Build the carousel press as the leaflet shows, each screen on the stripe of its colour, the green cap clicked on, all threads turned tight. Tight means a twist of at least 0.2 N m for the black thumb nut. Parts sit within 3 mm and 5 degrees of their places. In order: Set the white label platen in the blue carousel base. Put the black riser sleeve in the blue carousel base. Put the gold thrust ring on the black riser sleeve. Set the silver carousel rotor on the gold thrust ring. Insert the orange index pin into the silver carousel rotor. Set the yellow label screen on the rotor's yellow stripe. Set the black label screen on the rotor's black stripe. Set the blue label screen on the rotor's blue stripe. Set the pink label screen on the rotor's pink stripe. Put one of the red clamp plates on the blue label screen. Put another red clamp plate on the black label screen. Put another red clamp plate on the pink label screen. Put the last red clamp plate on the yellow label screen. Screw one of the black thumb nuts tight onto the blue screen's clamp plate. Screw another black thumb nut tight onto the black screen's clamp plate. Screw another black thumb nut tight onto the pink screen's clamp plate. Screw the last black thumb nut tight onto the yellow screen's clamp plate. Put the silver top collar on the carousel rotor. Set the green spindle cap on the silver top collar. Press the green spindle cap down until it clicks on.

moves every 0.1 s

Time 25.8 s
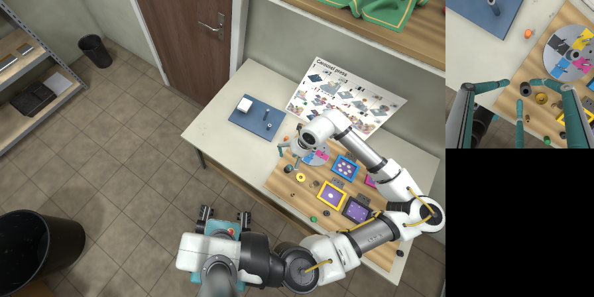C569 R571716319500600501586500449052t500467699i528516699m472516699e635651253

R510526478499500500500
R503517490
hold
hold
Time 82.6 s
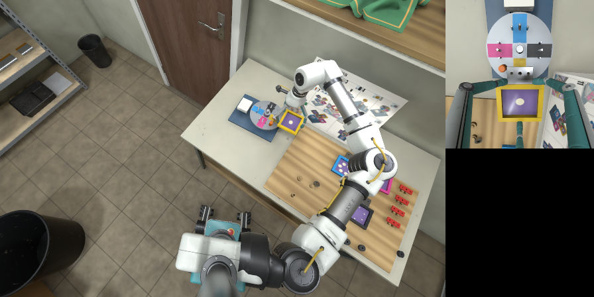C570 R571712370500600500588500548096t500464699i532519700m422545699e610647290

R499502497
R498503498t501514498i481487495m519489504
R499504499
R499505499
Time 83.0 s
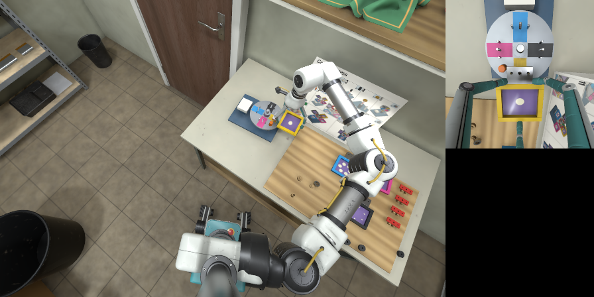C570 R571713369501600501588499548096t500464699i532519700m422545699e611648289

R499505499
R499505499
R499504499
R499504499t501515497i480488495m517489504
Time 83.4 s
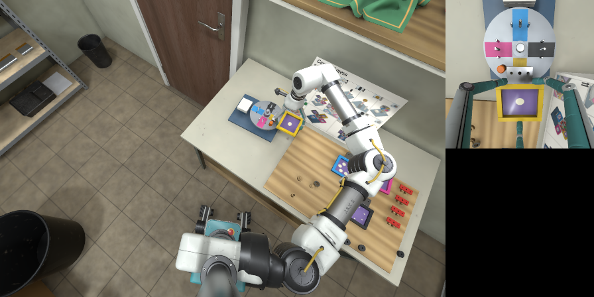C570 R571716369501600501588499548096t500463699i532518700m422545699e611649289

R499504499
R499505499
R499505499
R499505498
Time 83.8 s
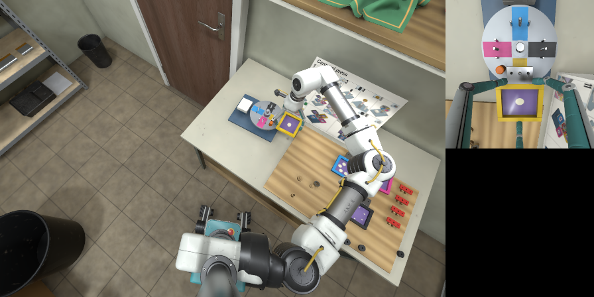C570 R571718370501600501588499548096t500463699i532519700m422544699e611650289

R499505498
R499505498
hold
hold
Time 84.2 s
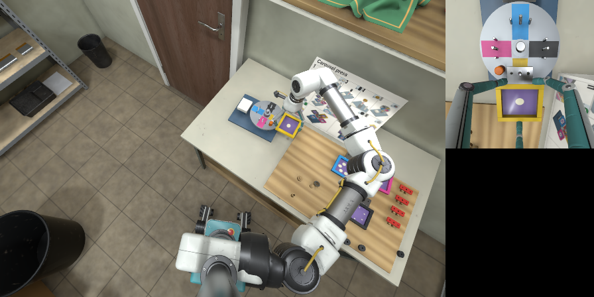C570 R571720369501600501588499548096t500463699i532519700m421544699e611651289

R499499499500500500500
hold
hold
Rt500492500i507504500m500500501
Rt500490501i508505501m502499502
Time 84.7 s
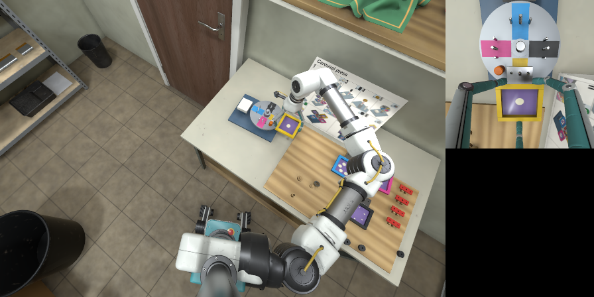C570 R571720369501600501588499548101t500460699i534519700m421545699e611651289

Rt500490501i509505501
Rt500492500i507505500m502499502
Rt500499499i502501499m500500501
Rt500502499i499499499m497502499
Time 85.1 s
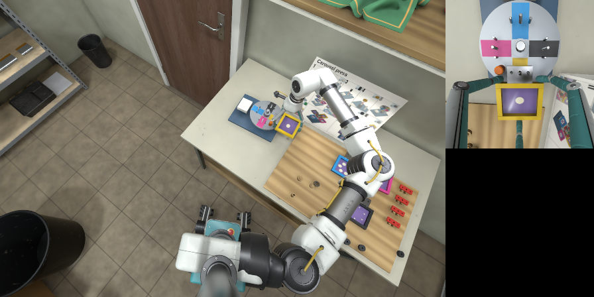C570 R571720369501600501588499548113t500451700i542525700m421545701e611651289

Rm494504498
Rt500502500m495503498
Rt500500501m498501499
hold
Rt500499500m501500501
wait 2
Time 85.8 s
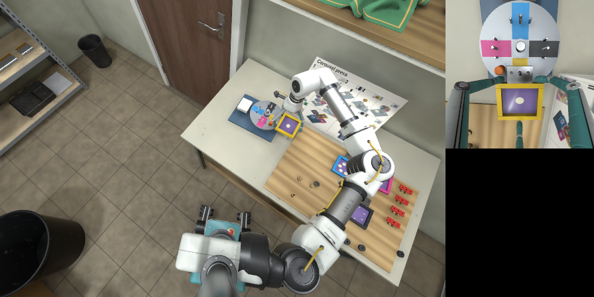C570 R571720370501600501588499548114t500453700i540523700m416548699e611651289

hold
R499492498
R501483496
R510472485
R521466472500501500500
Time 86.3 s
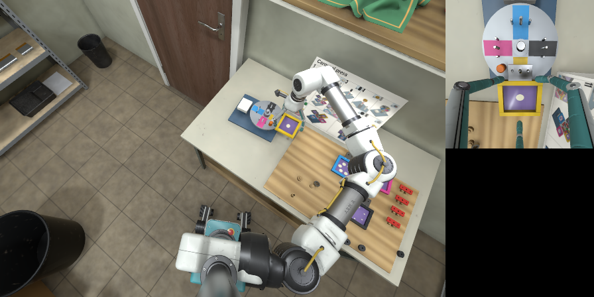C570 R572716368501600501588499548113t500453699i540523700m417548700e612649288

R534474456500506500500e534490459
R544486444500511500500
R550500437500520500500
R552506434500527500500
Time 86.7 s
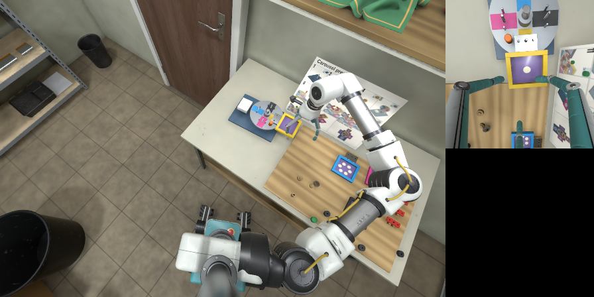C570 R585711353501600501592499538113t500453699i540523700m417548700e625647272

R553509433499534501500
R552510433499538501500
R552510433499541501500
R552510434499542500500
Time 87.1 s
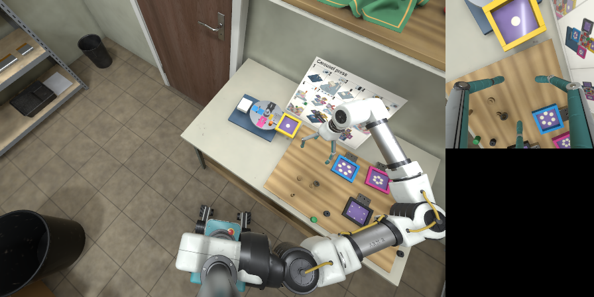C569 R603714331500600501600500498113t500453699i540523700m417548700e636651248

R552510434499542500500
R552510434499541500500
R552510433500541500500
R552510433500542500500
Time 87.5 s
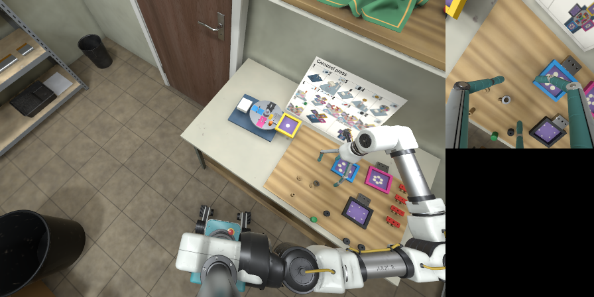C569 R618718313500600501591500458113t500453699i540523700m417548700e640653223

R553509433500541500500
R552509434499539500500e491505432
R553510434499534500500e486505435
R551512435499528500500e484507440
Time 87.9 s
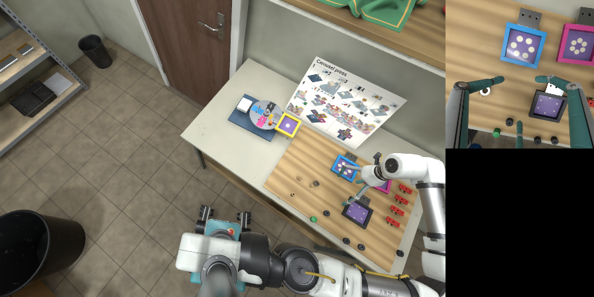C569 R639722289500600501558500419113t500453699i540523700m417548700e637654199

R548516439500519500500
R541519447500511500500
R529521462500505499500
R517520477499502499500
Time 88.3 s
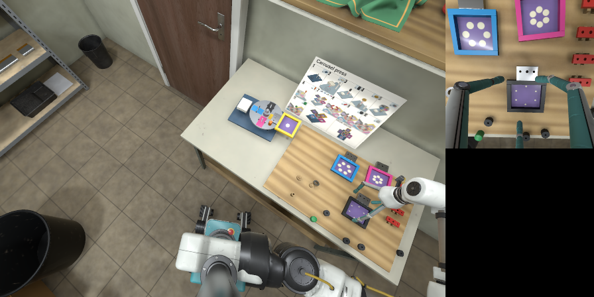C569 R653728272500600501543501410113t500453699i540523700m417548700e632655184

R507513489
R502506496
hold
hold
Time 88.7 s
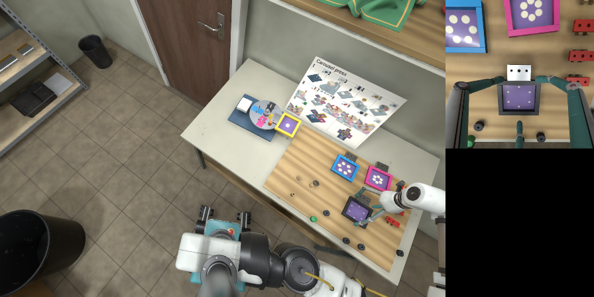C569 R655732269500600500543500409113t500453699i540523700m417548700e631655182

hold
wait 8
R499500501
R499501502501501500500
R499503502
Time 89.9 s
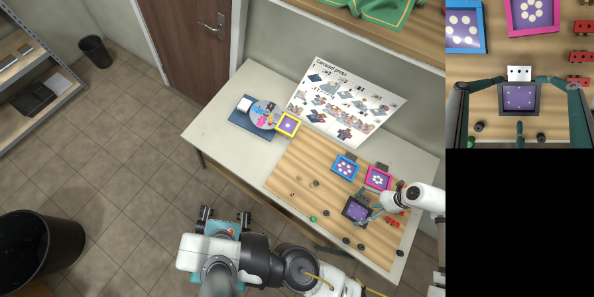C569 R655732269500600500542500409113t500453699i540523700m417548700e631655183

R498504501
R498505500
R499505500
R499505500
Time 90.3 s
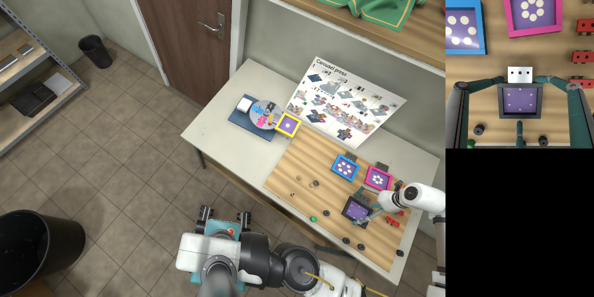C569 R655734270500600501542500409113t500453699i540523700m417548700e631655183

R499505499
R499505499
R499505499
R499505499
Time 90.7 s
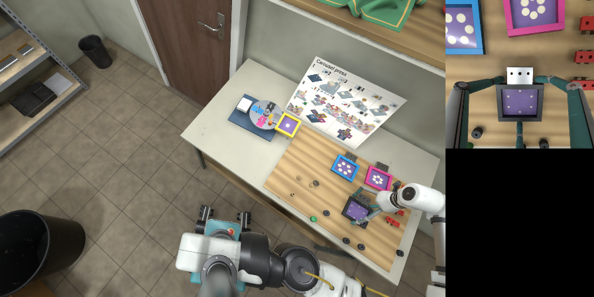C569 R655736270500600501542500409113t500453699i540523700m417548700e631655183

R499504499
R499498499i501500500
Ri502500501m500501500
hold
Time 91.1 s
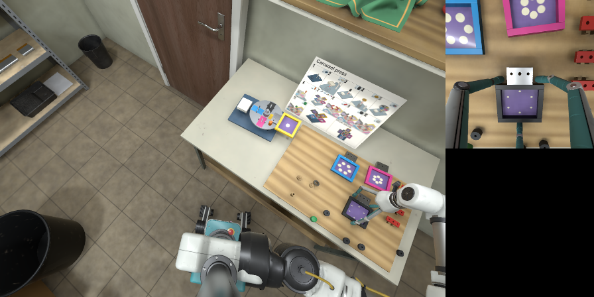C569 R656736270501600501542500409114t500453699i540523699m417548700e632655183

Ri502501501m499501500
hold
Ri502502501m500499500
Rt500514500i502502500m502499499
Ri486492499m502499499
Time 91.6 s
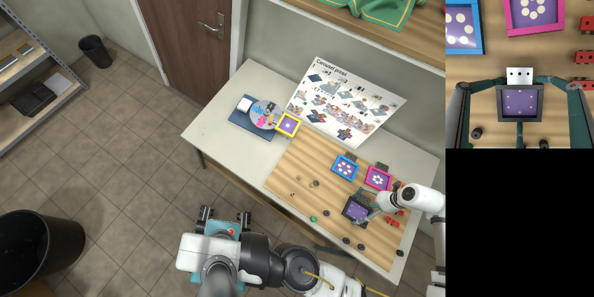C569 R656736270501600501542500409112t500457700i541524700m417548699e632655183

Rt500510500i485491499m503498500
R498499499t500506500i487493499m506496501
Rt500507499m507496501
Rt500509499
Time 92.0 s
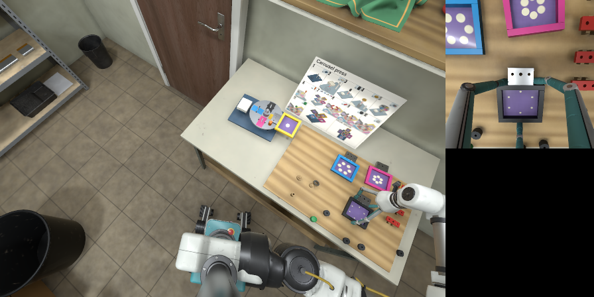C569 R656736270501600501542501409099t500465700i534520700m419547698e631655183

Rt500510498i492495499
Rt500511498i492494499
Rt500511498
Rt500511498m506496502
hold
hold
Rt500504499i495496499m508494503
Rt500509498i488492497m516490505
Rt500515497i482488496m523486506
Rt500517496i480488495
Ri481488496
Rt500516496
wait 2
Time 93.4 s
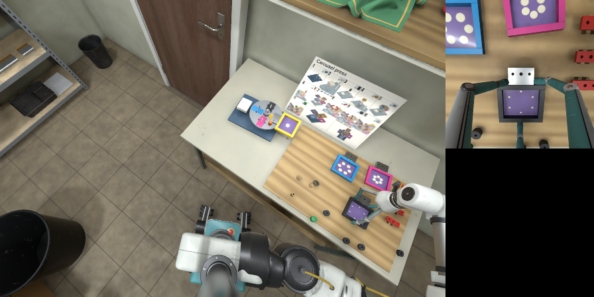C569 R655736270501600501542500409097t500467699i534521699m421547699e631655183

R499495500
R498490501
R495481505
R491473511
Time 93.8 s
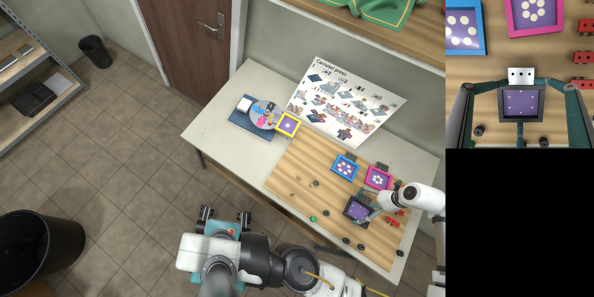C569 R655734270500600501542500409097t500467699i534521700m421547699e631655183

R481466524500503500500
R472465538500506500500t500515497i482487496m521486505
R464468549500513500500
R460474555500519500500
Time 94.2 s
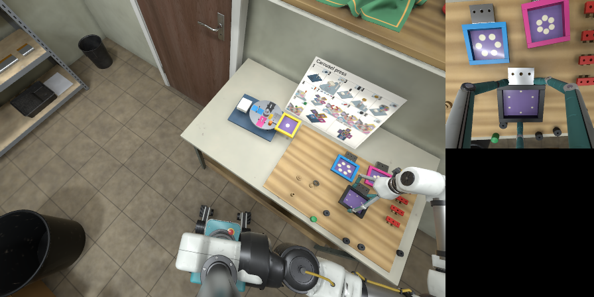C569 R646723283500600500534500406097t500467699i534521700m421547699e635654192

R458479558500529500500
R457481559500536500500
R457481560500545500500
R457482559501550500500
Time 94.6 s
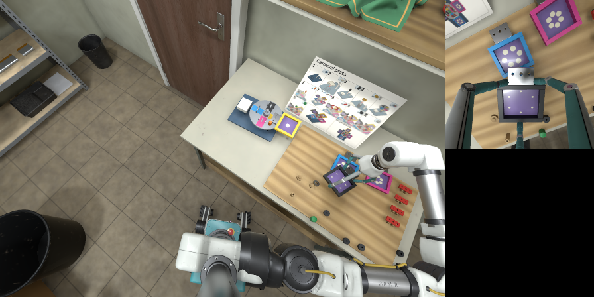C569 R632717302500600500492500400097t500467699i534521700m421547699e639653211

R457482559501554500500i483486496m520487505
R457482558501555500500e499494564
R457481559501556500500
R458481559501556500500
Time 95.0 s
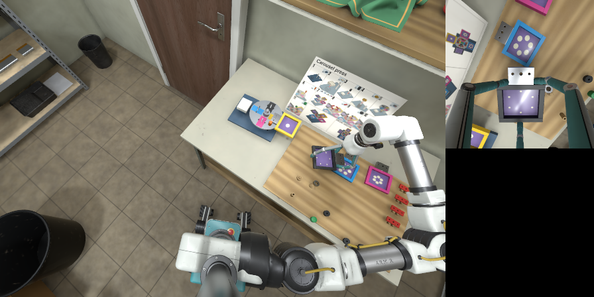C569 R619712322500600500436501424097t500467699i534520700m421547699e639652232

R458481559501557500500
R457482559501557500500
R457482559501557500500m519487505
R457482559501556500500e474490564
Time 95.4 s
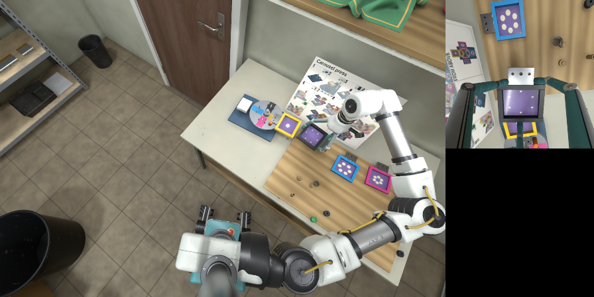C569 R605707341501600500403501478097t500467699i534520700m421547699e633649255

R457482558501556501500e470488562
R457481558501556501500
R457481558501556500500
R457481559501555500500
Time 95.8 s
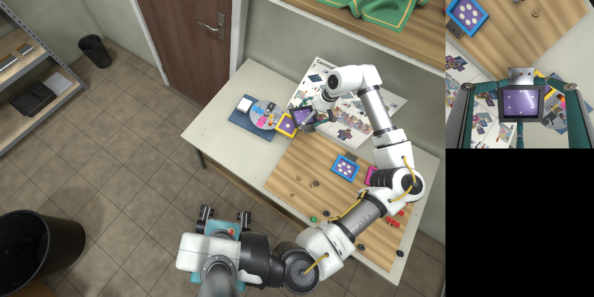C570 R591701361500600500408500540097t500467699i534520700m421547699e622645275

R457482559501551500500
R457482558501545500500i483486496m518486505
R458482558501537500500
R458484558501530500500
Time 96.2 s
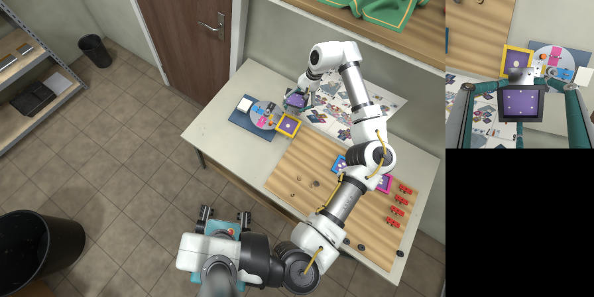C570 R578696380500600500439500579097t500466699i534520700m420546699e605641294

R458494557501521500500
R460507554501513500500
R468527543i484485496m518488505
R479542529
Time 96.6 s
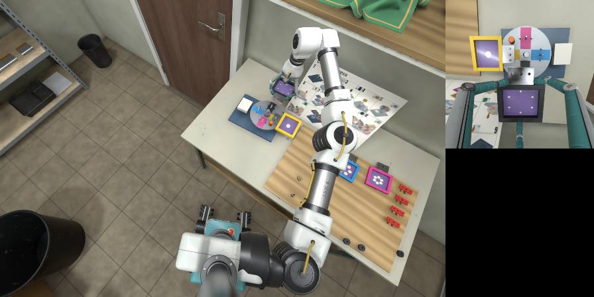C570 R566700397500600500452500588097t500466699i534520700m420546699e581640308

R490543514
R496534505
R498518500
R499507499
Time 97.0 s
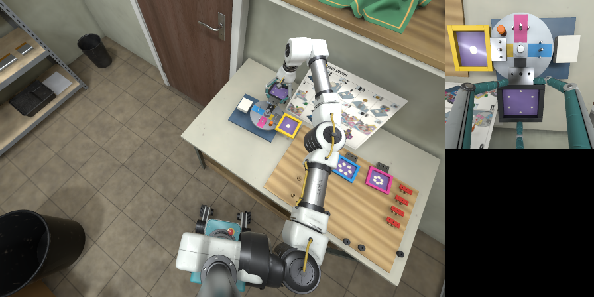C570 R565711400500600500452500588097t500466699i534520700m421546699e577646310

R499501498
hold
Rm517489504
R499498498500501500500
hold
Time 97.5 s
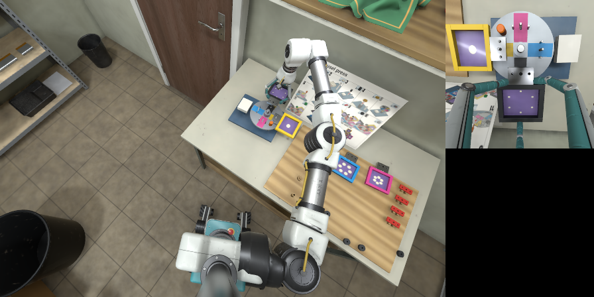C570 R565712400500600501452499588097t500466699i534520700m421546699e577646310

hold
hold
Rm515488504
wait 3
R498497497
R498497496
